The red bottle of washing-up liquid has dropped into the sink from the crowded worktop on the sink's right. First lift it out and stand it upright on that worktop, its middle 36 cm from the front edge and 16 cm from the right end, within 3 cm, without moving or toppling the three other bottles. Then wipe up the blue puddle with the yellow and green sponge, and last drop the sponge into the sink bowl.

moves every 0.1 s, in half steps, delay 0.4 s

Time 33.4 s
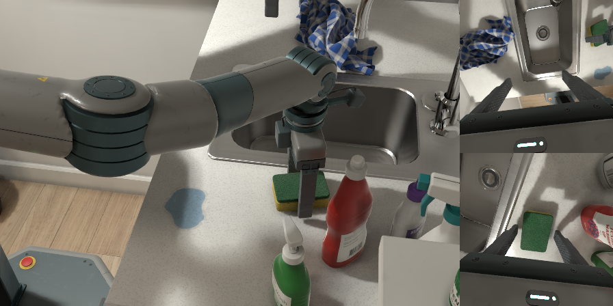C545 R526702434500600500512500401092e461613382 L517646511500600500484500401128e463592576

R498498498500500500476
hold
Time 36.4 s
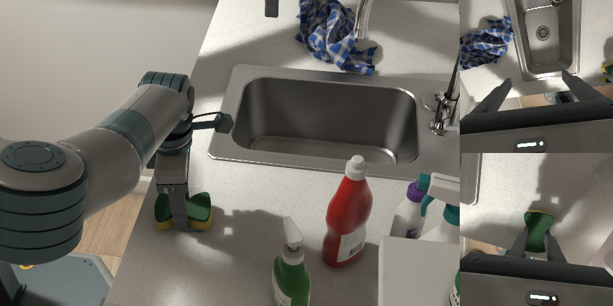C545 R473703421500600500502500400037e448605345 L517646511500600500484500401128e463592576

R498520462
R498520468 L498498498
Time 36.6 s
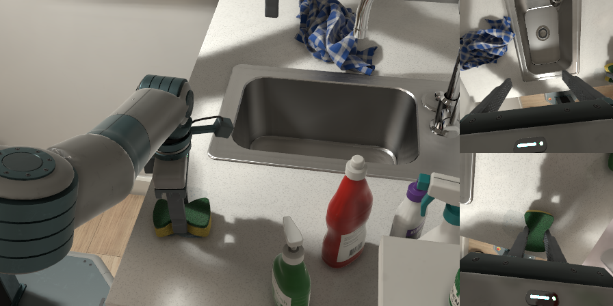C545 R473701418500600500501500400037e448604343 L517646511500600500484500401128e463592576

R498512472e489504485
R498506468e487496481
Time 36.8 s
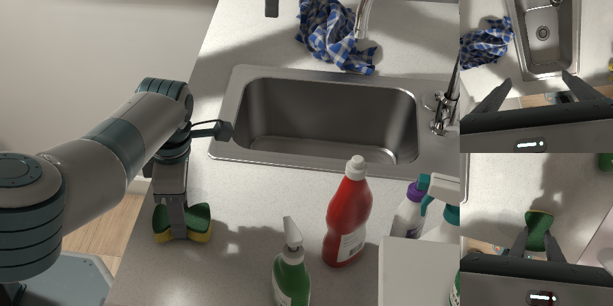C545 R473701413500600500502500400037e445603338 L517646511500600500484500401128e463592576

R496504470
R497502484
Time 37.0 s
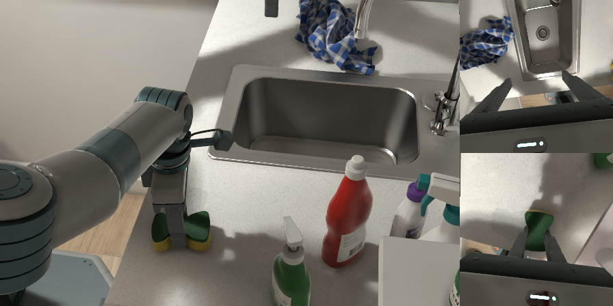C545 R473703411500600500502500400037e444604337 L517646511500600500484500401128e463592576

R496502502
R497502516
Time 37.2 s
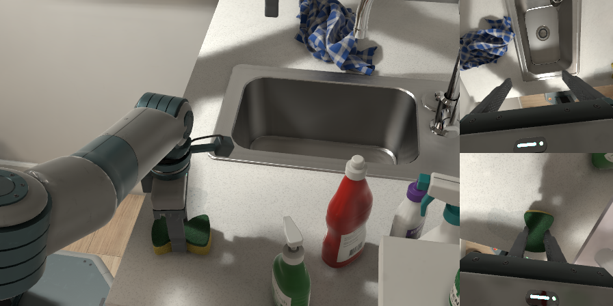C545 R474703408500600500502500400037e442604335 L517646511500600500484500401128e463592576

R498502528
R496502542
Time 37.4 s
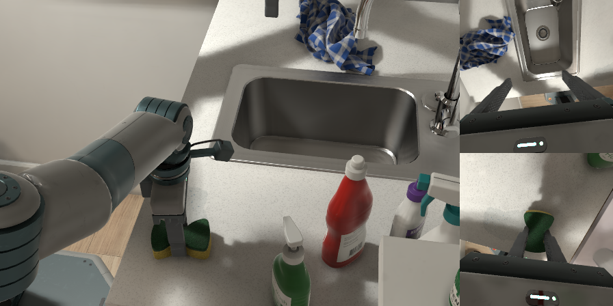C545 R473703407500600500502500400037e442604334 L517646511500600500484500401128e463592576

R497502554
R497502560
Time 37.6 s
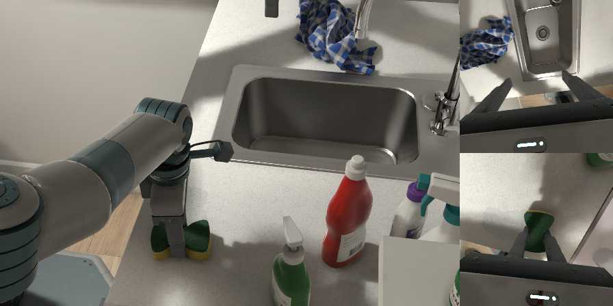C545 R473703407500600500501500400037e442604335 L517646511500600500484500401128e463592576

R497502562
R495502562
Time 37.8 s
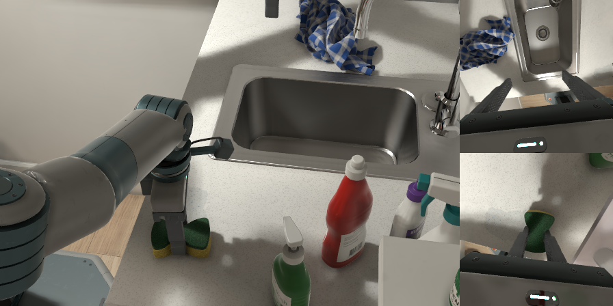C545 R473703410500600500501500400037e444604337 L517646511500600500484500401128e464592576

R495502560
R495502562
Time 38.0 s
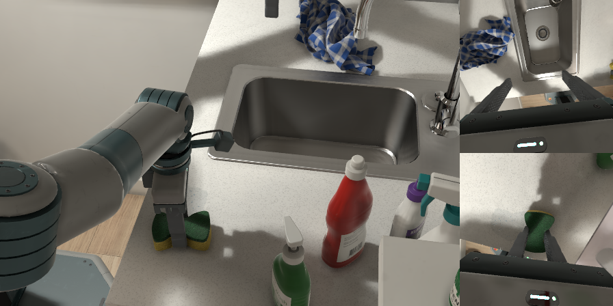C545 R473703415500600499501499400037e446604341 L517646511500600500484500401128e463592576

R497502562
R497502562e525508553
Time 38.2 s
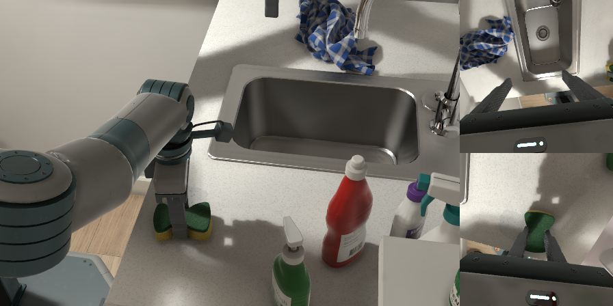C545 R473703420500600499501499400037e448605345 L517646511500600500484500401128e463592576

R497502562e523506551
R495500560e521504549
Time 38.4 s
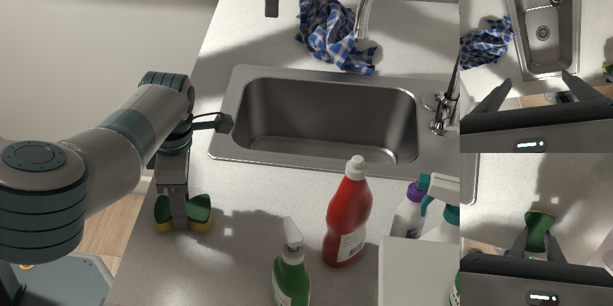C545 R473703424500600499501499400037e451606349 L517646511500600500484500401128e463592576

R495494556
R499478546
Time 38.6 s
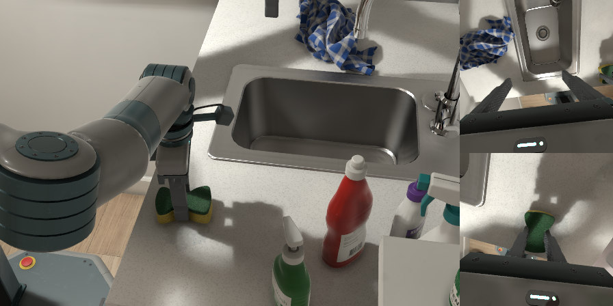C545 R473703429500600499501499400037e453606353 L517646511500600500484500401128e463592576

R504458540
R521448551
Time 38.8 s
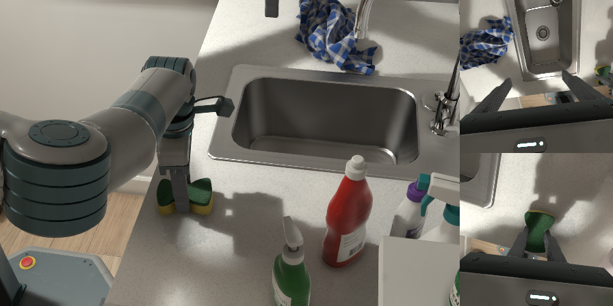C545 R473703434500600499501499400037e455606357 L517646511500600500484500401128e463592576

R534448572
R547452592
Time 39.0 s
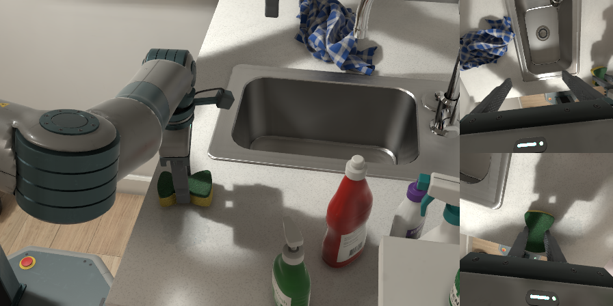C545 R473702439500600499502499400037e456606361 L517646511500600500484500401128e463592576

R554456599
R547464586
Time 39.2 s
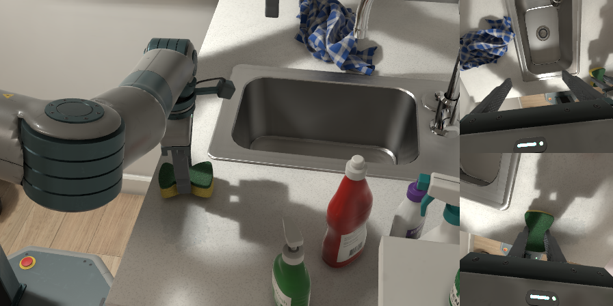C545 R474698442500600500501500400037e457604364 L517646511500600500484500401128e463592576

R534474564
R518484533
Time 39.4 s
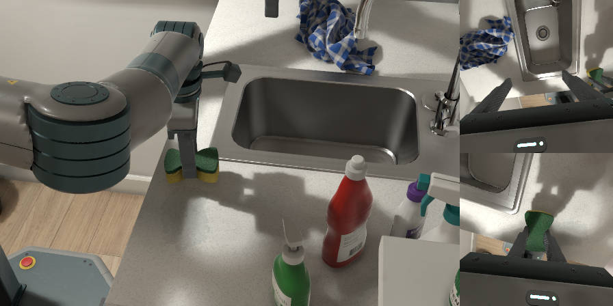C545 R478694449500600500501500400037e459602371 L517646511500600500484500401128e463592576

R507490514
L496496496
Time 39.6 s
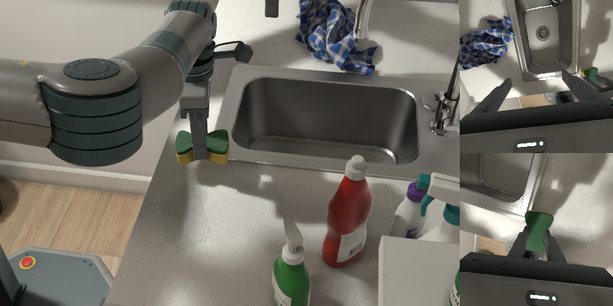C545 R483691458500600500502500400037e461601379 L517646511500600500484500401128e463592576

hold
hold
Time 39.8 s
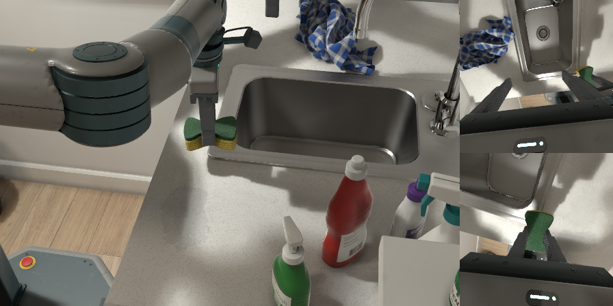C545 R485689462500600499501499400037e462601383 L517646511500600500484500401128e463592576

hold
R510500507502502492500
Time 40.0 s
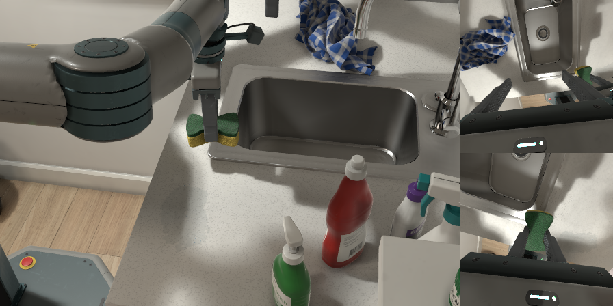C545 R485689462500600500501500400037e462601383 L517646511500600500484500401128e464592576

R525500517501502484500
R546500531500502472500
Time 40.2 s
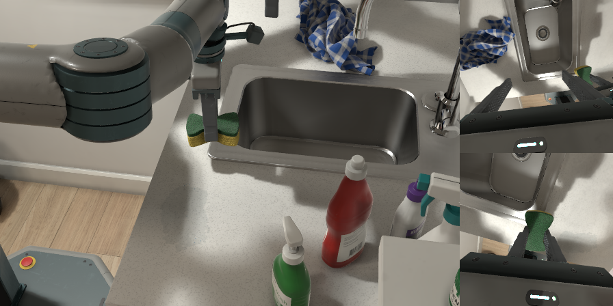C545 R486689462500600500501500400037e462600383 L517646511500600500484500401128e463592576

R560500543500504464500
R571502550500504458500
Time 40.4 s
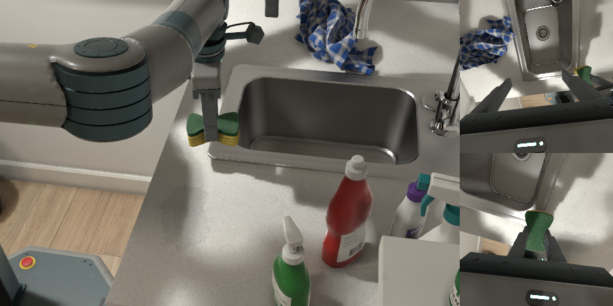C545 R486689463501600500501500400037e462600383 L517646511500600500484500401128e463592576

R575502552500504456500
R577504554500504456500
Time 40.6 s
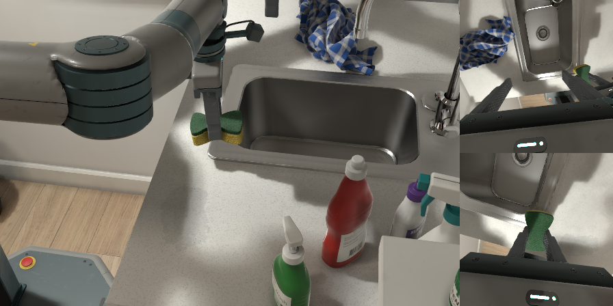C545 R489689465508600500501500400037e462600386 L517646511500600500484500401128e463592576

R579510552500504458500
R577532548500506464500
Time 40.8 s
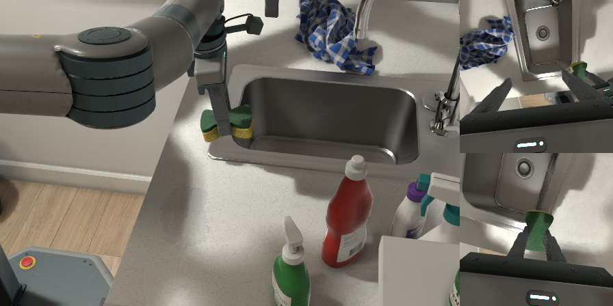C545 R495690469519598500499500400037e462599390 L517646511500600500484500401128e463592576

R570558542500510472500
R554586537499512486500
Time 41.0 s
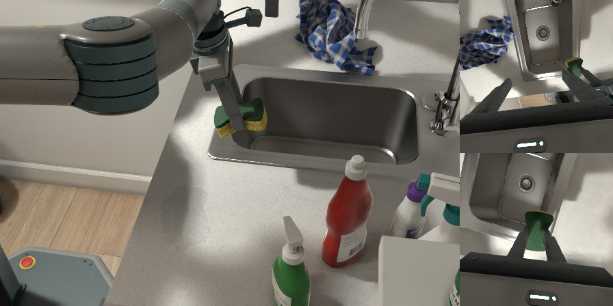C545 R502690474531595499498500400037e463599395 L517646511500600500484500401128e463592576

R538606536500514498500
R522616533500514506500
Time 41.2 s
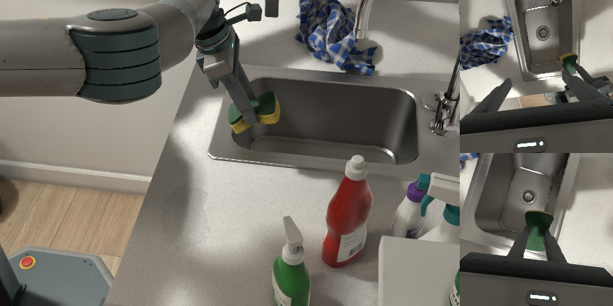C545 R509692478541591498497500400037e463601401 L517646511500600500484500401128e463592576

R510612532502512508500
R501592524502510508500
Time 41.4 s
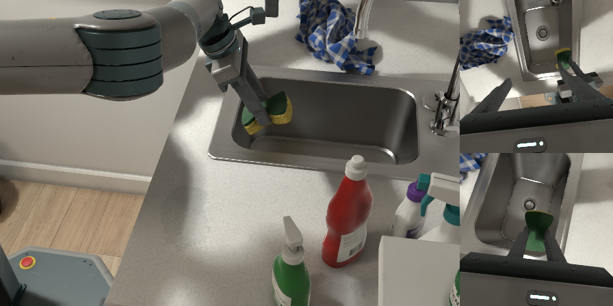C545 R514698482546589497493500400037e462607408 L517646511500600500484500401128e464592576

R499568516502508506500
R498538508502504504500
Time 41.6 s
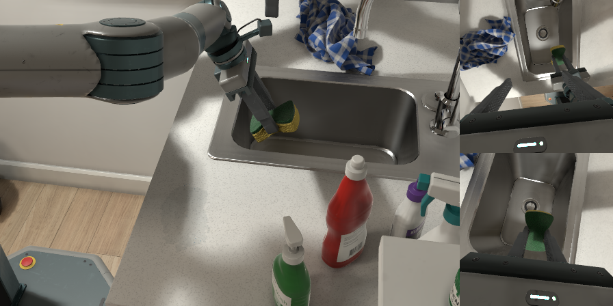C545 R517706484545589495490500401037e461611411 L517646511500600500484500401128e464592576

hold
R496504500
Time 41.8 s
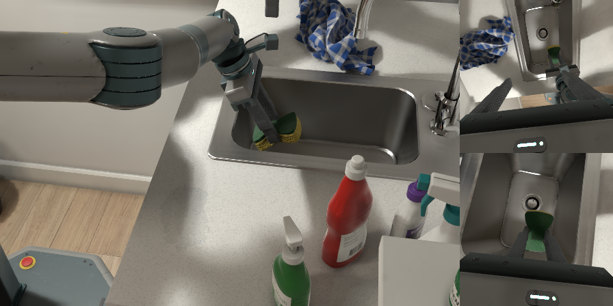C545 R518717487542590493486500401037e458621420 L517646511500600500484500401128e464592576

hold
hold
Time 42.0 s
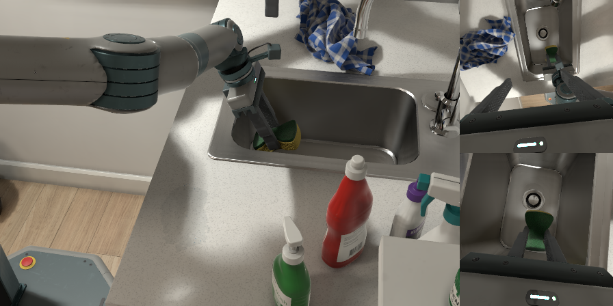C545 R518721489541591493484500401037e457625423 L517646511500600500484500401128e464592576

hold
R498498498500500500540
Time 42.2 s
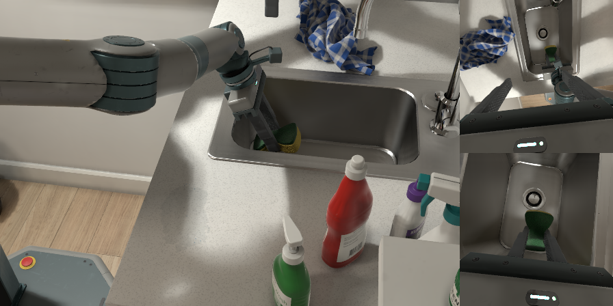C545 R518722489540591493484500401037e457625423 L517646511500600500484500401128e464592576

R498498498500500500540
R498496498500500500536
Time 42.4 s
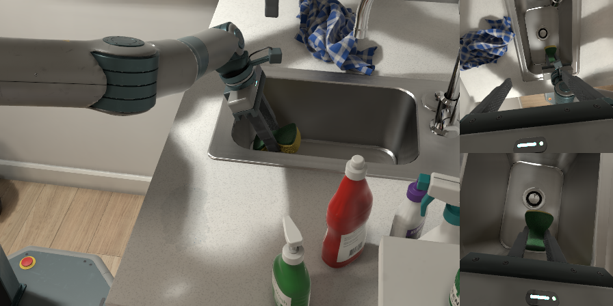C545 R518722489540591494484500401037e457626423 L517646511500600500484500401128e464592576

hold
R494488498
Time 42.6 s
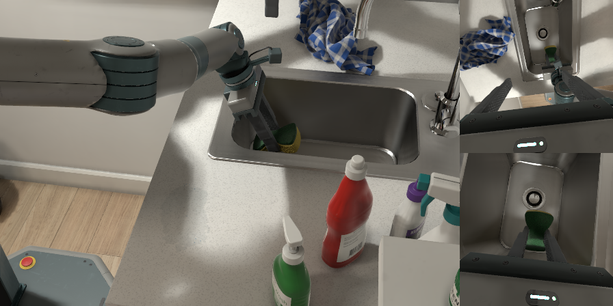C545 R518722489540591494484500401043e457626423 L517646511500600500484500401128e464592576

R486472499
R476450501
